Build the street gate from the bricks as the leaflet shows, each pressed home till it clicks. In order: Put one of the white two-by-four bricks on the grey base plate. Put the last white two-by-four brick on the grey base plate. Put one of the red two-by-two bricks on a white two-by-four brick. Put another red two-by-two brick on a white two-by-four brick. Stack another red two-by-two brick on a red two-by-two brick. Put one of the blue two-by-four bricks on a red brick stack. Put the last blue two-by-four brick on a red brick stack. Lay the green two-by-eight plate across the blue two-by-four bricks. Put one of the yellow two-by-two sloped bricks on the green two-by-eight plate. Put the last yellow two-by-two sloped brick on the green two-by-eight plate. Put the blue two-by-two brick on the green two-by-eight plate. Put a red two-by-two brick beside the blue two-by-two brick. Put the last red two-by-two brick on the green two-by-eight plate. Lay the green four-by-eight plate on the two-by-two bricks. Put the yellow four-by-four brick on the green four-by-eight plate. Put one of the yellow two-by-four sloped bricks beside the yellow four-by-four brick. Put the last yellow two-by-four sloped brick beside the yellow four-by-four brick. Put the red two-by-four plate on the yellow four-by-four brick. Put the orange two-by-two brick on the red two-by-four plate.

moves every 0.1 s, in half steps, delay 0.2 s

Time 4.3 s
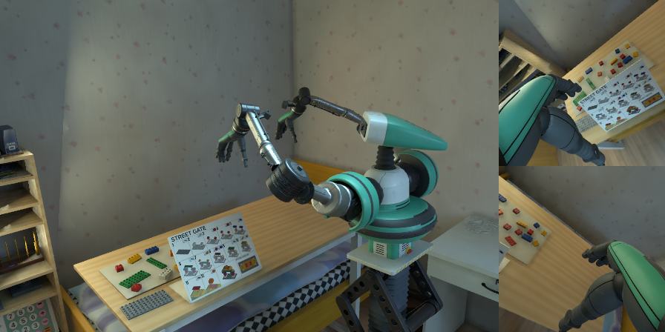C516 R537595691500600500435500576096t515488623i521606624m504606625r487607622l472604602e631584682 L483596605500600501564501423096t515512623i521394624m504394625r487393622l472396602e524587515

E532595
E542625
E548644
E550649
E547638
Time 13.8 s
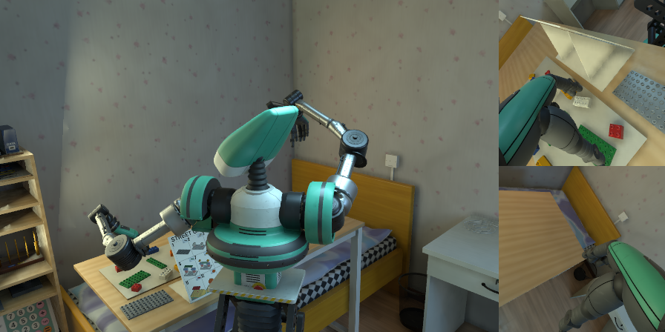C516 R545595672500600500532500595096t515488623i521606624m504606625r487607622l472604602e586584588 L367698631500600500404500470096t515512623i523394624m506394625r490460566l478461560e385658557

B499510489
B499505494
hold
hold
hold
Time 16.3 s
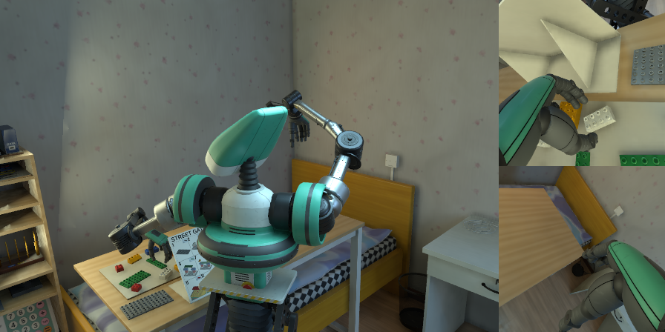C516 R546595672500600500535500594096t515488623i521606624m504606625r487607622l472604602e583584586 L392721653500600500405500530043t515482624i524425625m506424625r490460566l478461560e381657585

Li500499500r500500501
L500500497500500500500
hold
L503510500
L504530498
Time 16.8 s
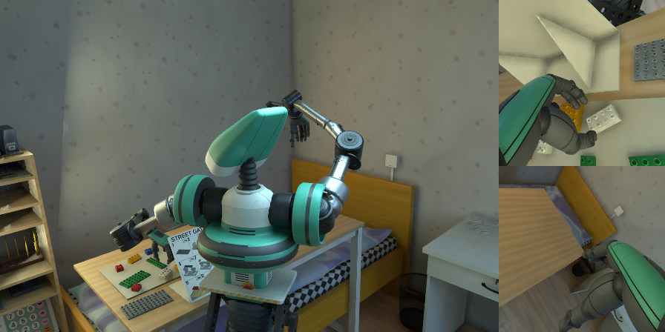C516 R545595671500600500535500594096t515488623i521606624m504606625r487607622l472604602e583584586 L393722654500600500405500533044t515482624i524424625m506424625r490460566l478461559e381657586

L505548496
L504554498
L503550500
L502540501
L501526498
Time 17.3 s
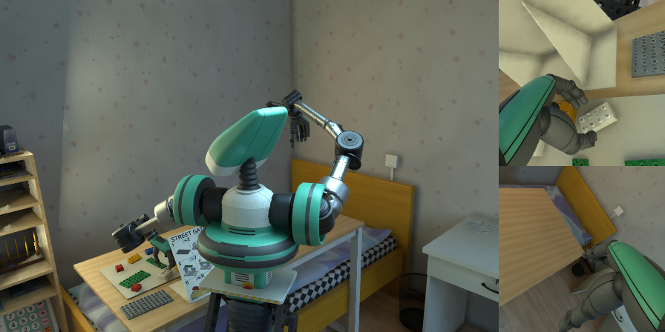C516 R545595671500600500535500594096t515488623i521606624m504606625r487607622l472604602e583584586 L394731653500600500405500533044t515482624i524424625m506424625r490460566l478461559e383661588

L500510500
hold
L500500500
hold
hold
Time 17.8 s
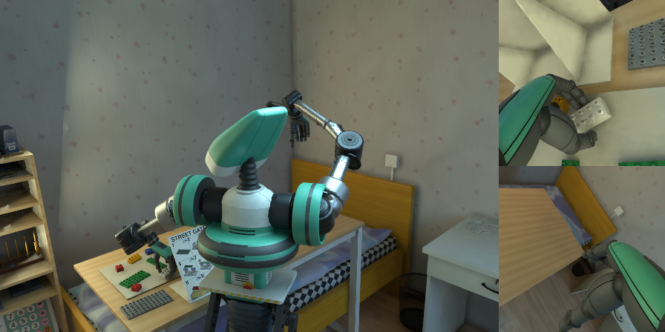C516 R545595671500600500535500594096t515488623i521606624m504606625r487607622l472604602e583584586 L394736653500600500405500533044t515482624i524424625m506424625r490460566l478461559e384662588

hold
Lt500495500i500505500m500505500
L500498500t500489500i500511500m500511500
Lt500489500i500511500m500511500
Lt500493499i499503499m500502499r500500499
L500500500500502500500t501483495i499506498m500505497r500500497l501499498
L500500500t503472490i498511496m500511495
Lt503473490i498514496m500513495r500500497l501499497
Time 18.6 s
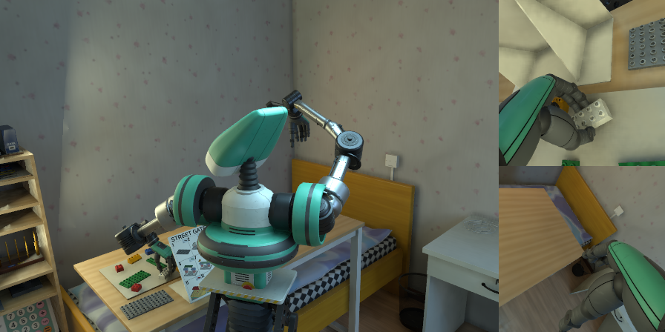C516 R545595671500600500535500594096t515488623i521606624m504606625r487607622l472604602e583584586 L394736653500600500406500533028t515474624i523431625m506431625r490460565l479461559e384662588

Lt503473491i498516496m500515495r500500497
Lr500500497l500500498
Lr500500497l500500498
Lt503472490m499514495r500500497l500500498
L500498500
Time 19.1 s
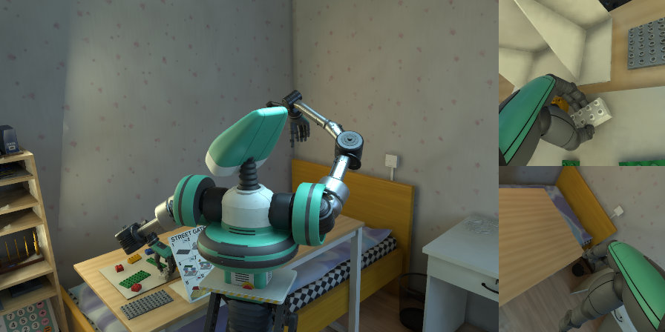C516 R545595671500600500535500594096t515488623i521606624m504606625r487607622l472604602e583584586 L394736653500600500406500533026t515473624i523432625m507432625r490460561l479460555e384662589

L500490500t503473490i499514496r500499497l500499498
L500478500
L498468499
L498464496500498500500m499513495r499499499l500499498
L493462482500486500500
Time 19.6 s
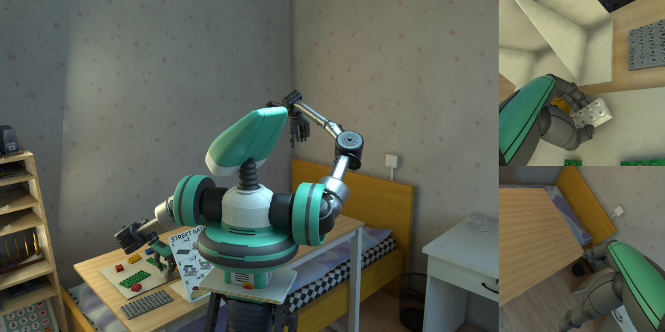C516 R545595671500600500535500594096t515488623i521606624m504606625r487607622l472604602e583584586 L394733653500600500406500533026t515473624i524432625m506432625r490459557l478459552e383661588

L486464465500476500500
L474478441500466500500r500499499
L466490425500462500500
L464498415498460499500e506504392
L464500415498462499500
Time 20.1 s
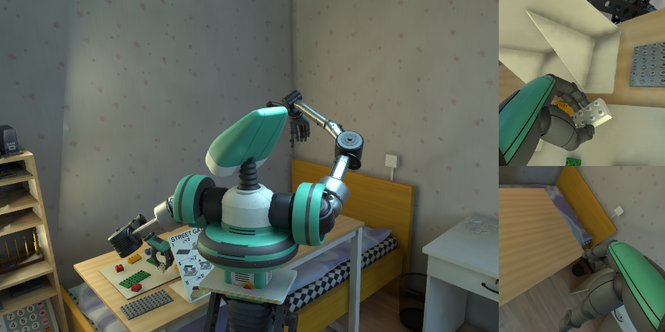C516 R546595672500600500535500594096t515488623i521606624m504606625r487607622l472604602e583584586 L391726645500600501401500516026t515473624i524432625m506432625r490458556l478458551e382661571

L464504418500462500500
L464506418499460502500e538514403
L465508416499460502500e549522412
L465510416498462499500e553520420
L467512418498462499500e560524430
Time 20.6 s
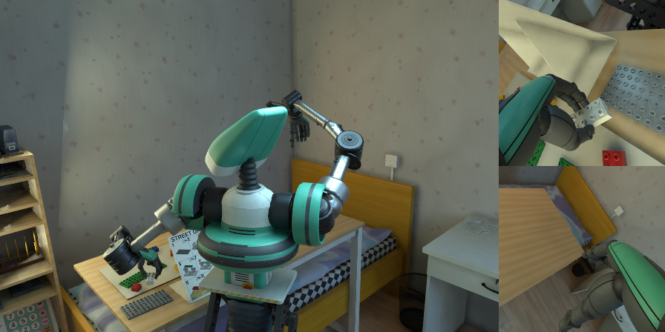C516 R545595671500600500535500594096t515488623i521606624m504606625r487607622l472604602e583584586 L382726624500600500402500482026t515473624i524432625m506432625r490458556l478458551e390663546

L466514419500462500500e560520437
L467514420500462500500
L469514424500464500500
L474510438498470499500
L480508453497478500500
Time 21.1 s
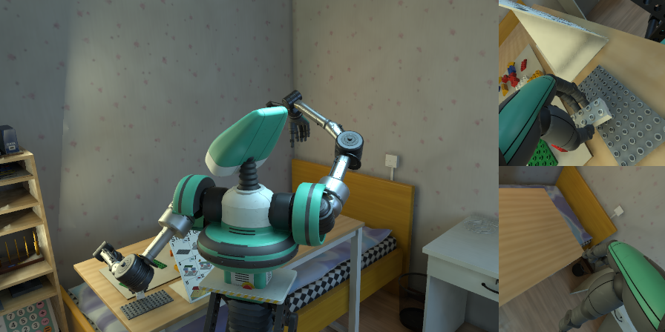C516 R546595671500600500535500594096t515488623i521606624m504606625r487607622l472604602e583584586 L374729601500600501414500449026t515473624i524432625m506432625r490458556l478458551e405666531

L489504474499488502500
L494502491
hold
hold
hold
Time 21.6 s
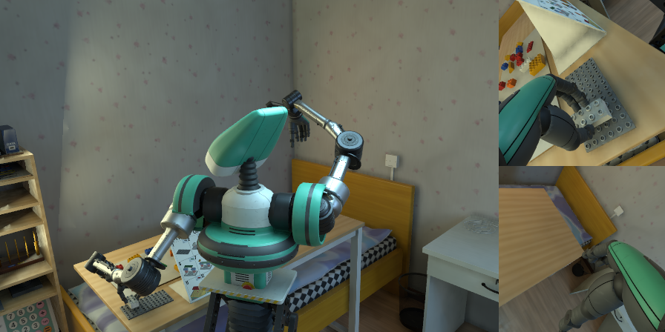C516 R545595671500600500535500594096t515488623i521606624m504606625r487607622l472604602e583584586 L371730594499600500420500440026t515473624i524432625m506432625r490458556l478458551e408666527

hold
L498506496498498499500
L498514493
L496518492
L498514493
L498508496
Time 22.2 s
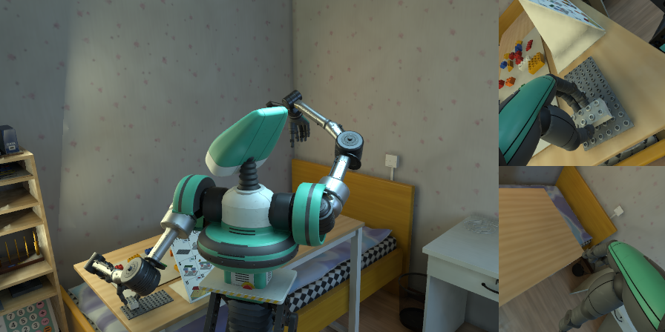C516 R545595671500600500535500594096t515488623i521606624m504606625r487607622l472604602e583584586 L371732594500600499421500439026t515473624i524432625m506432625r490458556l478458551e408666528

hold
hold
hold
L500500497500498500500
L498502496
L500504497
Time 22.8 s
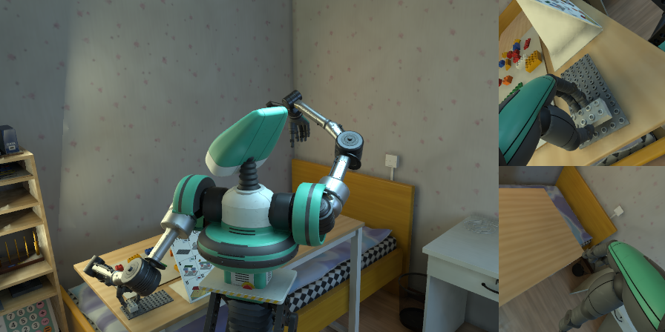C516 R545595671500600500535500594096t515488623i521606624m504606625r487607622l472604602e583584586 L370734593500600499421500439026t515473624i524432625m506432625r490458556l478458551e408666528

L500506500
L500506503
L500506503
L500508503
L500512500
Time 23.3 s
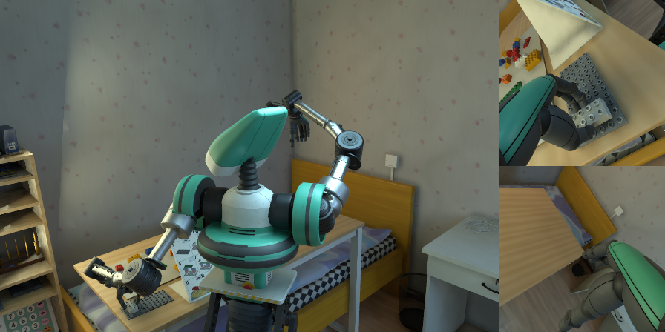C516 R545595671500600500535500594096t515488623i521606624m504606625r487607622l472604602e583584586 L370735593500600499421500439026t515473624i524432625m506432625r490458556l478458551e408667528

hold
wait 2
L500504500t501479493i498511497m500510497r500499500
L500500500t500493498i499504499m500503499r500499500
L500498500t500501500i500499500m500499500r500501500
Lt500501500m500499500r500501500
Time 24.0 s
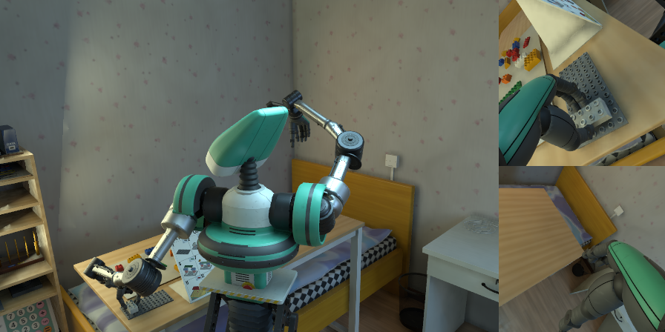C516 R546595671500600500535500594096t515488623i521606624m504606625r487607622l472604602e583584586 L370735593500600499421500439027t515474624i524432625m506432625r490457556l478458551e408667528

Lt500501500i500498500m500498500
Lt500501500i500498500m500498500
Lt500504500i500496500m500496500
Lm500497500
Li500498500m500499500r500501502l500501501
L500494500t500502500r500501506l501502505
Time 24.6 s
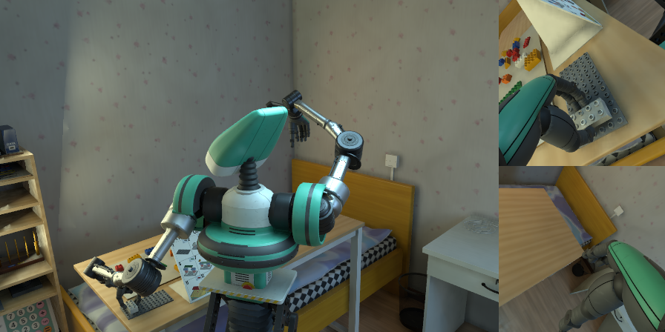C516 R546595671500600500535500594096t515488623i521606624m504606625r487607622l472604602e583584586 L370735593500600499421500438035t515478624i524428625m506427625r490458556l478458551e408667528

L500482500m500500501r500501506l500501504
L500472497m500499500r500501503l500500504
L500468497r500500502l500501504
L495478494r500500503l501501504
L483490490l501501503
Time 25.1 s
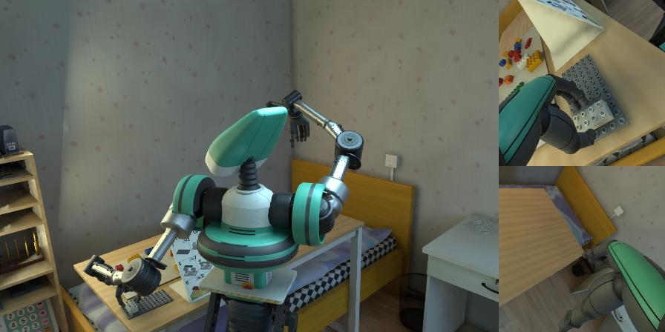C516 R545595671500600500535500594096t515488623i521606624m504606625r487607622l472604602e583584586 L370731593500600499421500438039t515480624i524427625m506426625r490460562l478460556e408666527

L475500484
L475504484r500500502
L482508487501500498500
L490514493
L498522499
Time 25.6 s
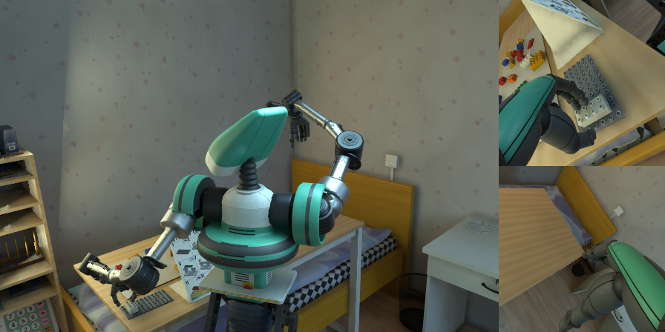C516 R545595671500600500535500594096t515488623i521606624m504606625r487607622l472604602e583584586 L366730589500600500421500438039t515480624i524427625m506426625r490460565l479461559e407664527

L500528500
L499528502
L497534498499500502500i500499501
L496538499i500498501m501498502
L496542499m501496503
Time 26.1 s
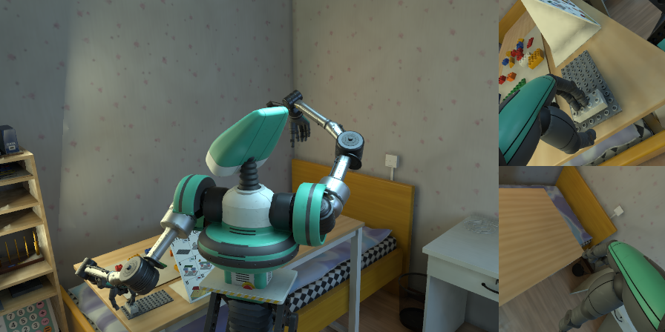C516 R546595671500600500535500594096t515488623i521606624m504606625r487607622l472604602e583584586 L365733589501600501421502439037t515480624i524429624m506429623r490460566l479461559e406666529

L494544498i499496502
L495504504500500500500i499495502m500494503
Li499494502m500493503
Li499495501m500493502
Lm500498501
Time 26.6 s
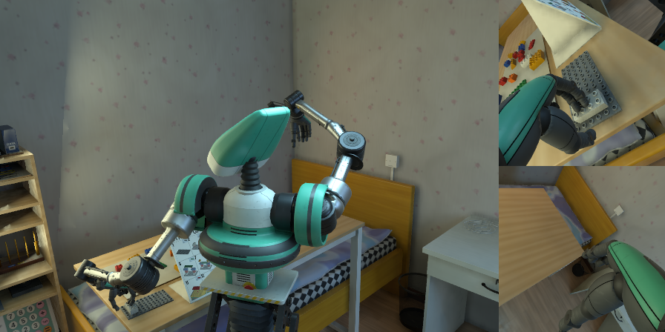C516 R546595671500600500535500594096t515488623i521606624m504606625r487607622l472604602e583584586 L365733589504600503421505439039t515480624i524426626m506426626r490460566l479461559e406666530

Li500499500
hold
L500504500497500500500i501500500
L498502499
Lt500501500i501498500m500497501
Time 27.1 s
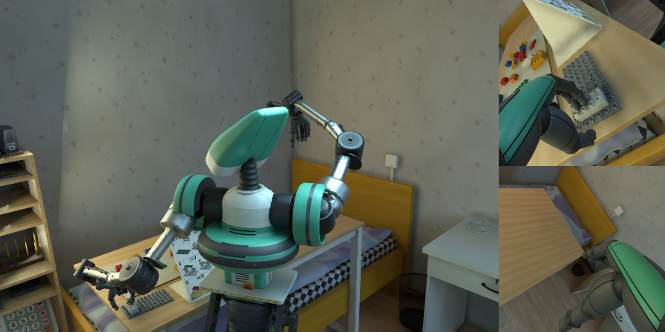C516 R546595671500600500535500594096t515488623i521606624m504606625r487607622l472604602e583584586 L365733590503600503421504439040t515480624i523425626m507426625r490460566l479461559e406666530

L500498500t500502501m499496501
L503490500i500499500
L502476511
L497458530499498502500m500500499
L494450561m501502499e484508525
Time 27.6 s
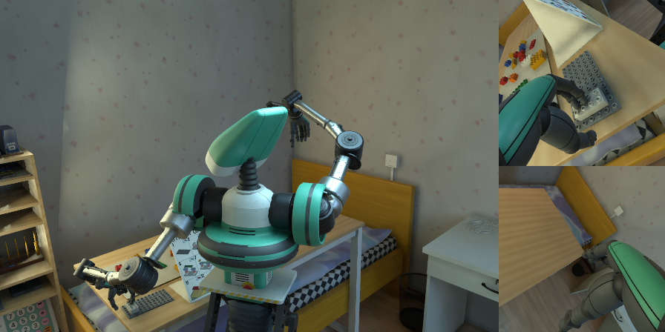C516 R545595671500600500535500594096t515488623i521606624m504606625r487607622l472604602e583584586 L365731590503600502421504439045t515482625i524423626m506422626r490460566l479461559e406666529

L496450589499496502500e477522548
L497456610499496502500
L498458616499496502500
L508464616499496502500
L521472616499494502500
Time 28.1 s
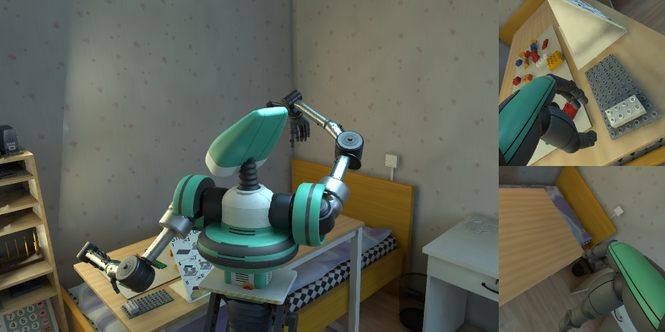C516 R546595671500600500535500594096t515488623i521606624m504606625r487607622l472604602e583584586 L363721609502600501422503437044t515482625i524423626m507424625r490460566l479461559e398668540

L538482613
L548490609502496501500
L558498606502496501500
L566504602502496501500
L574506598499496502500
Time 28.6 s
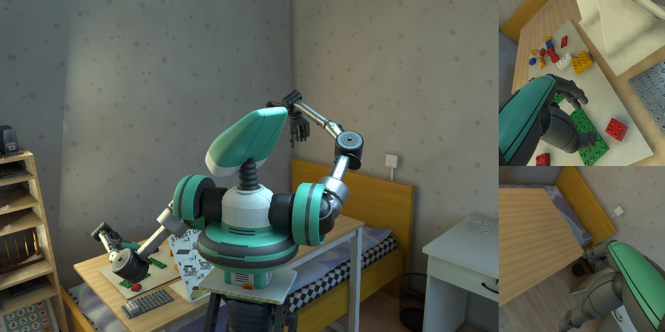C516 R545595671500600500535500594096t515488623i521606624m504606625r487607622l472604602e583584586 L370716638502600501425502434044t515482625i524423626m507424625r490460566l479461559e392671556

L579510594499496502500
L583512590502496501500
L585514586502496501500
L589514584502496501500
L592514581500496500500
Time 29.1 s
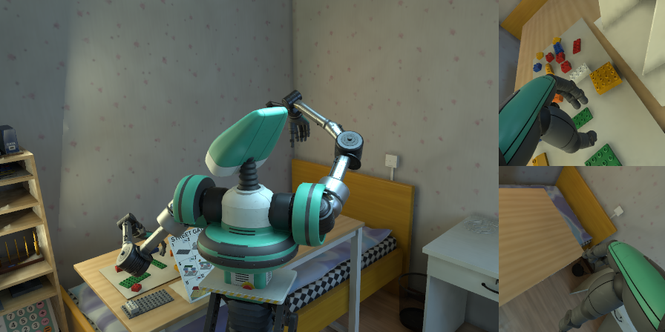C516 R545595671500600500535500594096t515488623i521606624m504606625r487607622l472604602e583584586 L388719662501600500427500432044t515482625i524423626m507424625r490460566l479461559e392674571

L591514576500496500500
L584512571500496500500
L571510558502496501500
L554508545
L535506526
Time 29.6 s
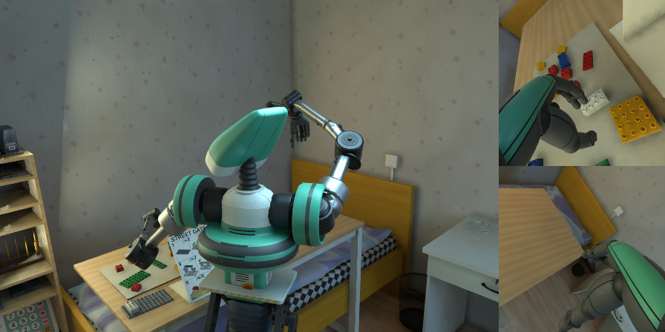C516 R546595672500600500535500594096t515488623i521606624m504606625r487607622l472604602e583584586 L410722684500600498430499429044t515482625i524423626m507424625r490460566l479461559e395675587

hold
L504502501
hold
hold
hold
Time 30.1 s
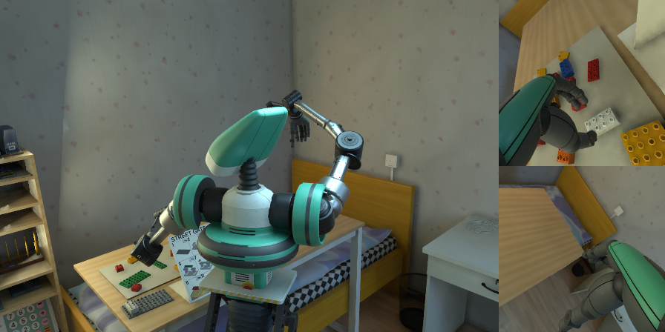C516 R545595671500600500535500594096t515488623i521606624m504606625r487607622l472604602e583584586 L414723688500600499430499429044t515482625i524423626m507424625r490460566l479461559e396676590

hold
Le484484501
Le467464500
Le455450504
Le456448505
L501502498e460446507
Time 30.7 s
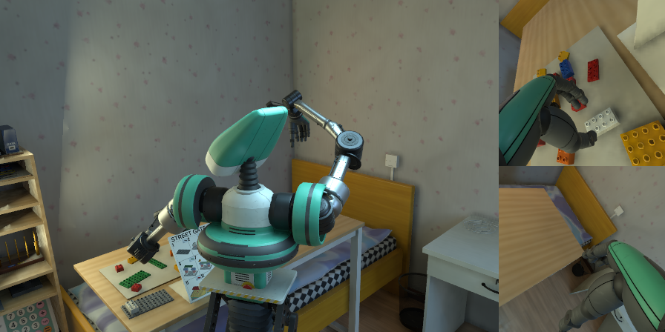C516 R545595671500600500535500594096t515488623i521606624m504606625r487607622l472604602e583584586 L414723688499600499430499429044t515482625i524423626m507424625r490460566l479461559e391670590

L501500498e472458507
Le488480503
hold
hold
hold
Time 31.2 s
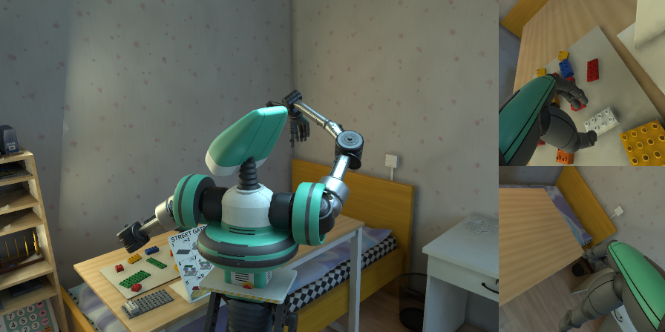C516 R546595671500600500535500594096t515488623i521606624m504606625r487607622l472604602e583584586 L414723688499600499430499429044t515482625i524423626m507424625r490460566l479461559e385662591

L498500503500498497500
L494502505500496497500
hold
hold
hold
L500520500502500501500
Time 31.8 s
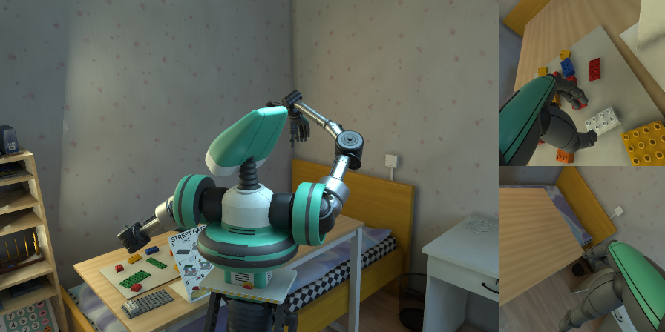C516 R545595671500600500535500594096t515488623i521606624m504606625r487607622l472604602e583584586 L413724688501600499431500427044t515482625i524423626m507424625r490460566l479461559e386663591

L500540500
L502554501
L500552503
L502544501
L502532501
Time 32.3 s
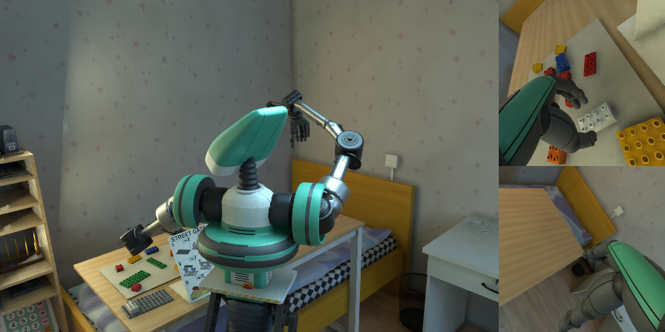C516 R545595671500600500535500594096t515488623i521606624m504606625r487607622l472604602e583584586 L413733688500600500431500427044t515482625i524423626m507424625r490460566l479461559e389666592

L502516501
L500506500
hold
hold
Lt500493500i500506500m500506500
Lt500488500i500512500m500512500
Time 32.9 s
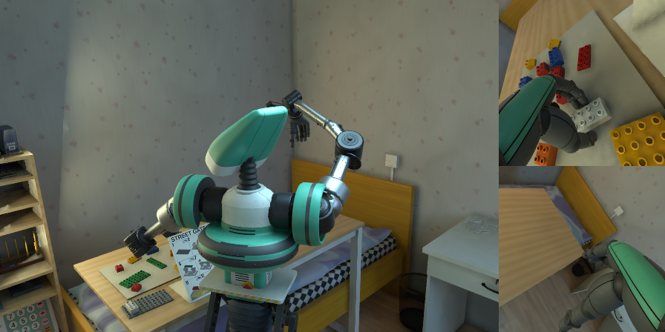C516 R545595671500600500535500594096t515488623i521606624m504606625r487607622l472604602e583584586 L413737688500600500431500427044t515482625i524423626m507424625r490460566l479461559e390668593

Lt500494499i500503499m500503499
Lt501485496i499508498m499507498r500500498l500500498
Lt502474491i498512496m499511495r500500497
Lt503470489i498516496m499516494l501500497
Lt503472490i498516496r500500497
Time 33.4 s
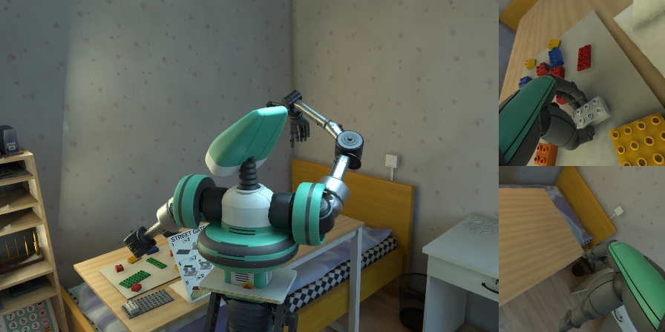C516 R545595671500600500535500594096t515488623i521606624m504606625r487607622l472604602e583584586 L413737688500600500431500427027t515472624i523431625m506431625r490460564l479461558e390668593

Lr500500497l501499497
hold
Lt503471489m500514495r500500497l500500498
Ll500500498
L500498500t503472490r500500497l500500498
L498490499
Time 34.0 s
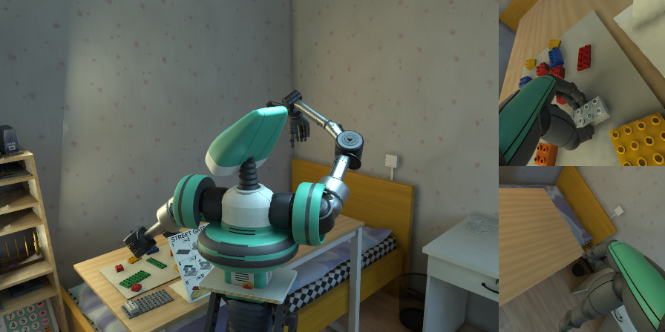C516 R545595671500600500535500594096t515488623i521606624m504606625r487607622l472604602e583584586 L413737688500600500431500427026t515472624i523432625m507432625r491460559l479460554e390668593

L498478499
L498468499t503474490i499514496m499513495r499499499l500499499
L497464498
L481462488t502475491i499513496
L461464476500502500500r500499499l500499499
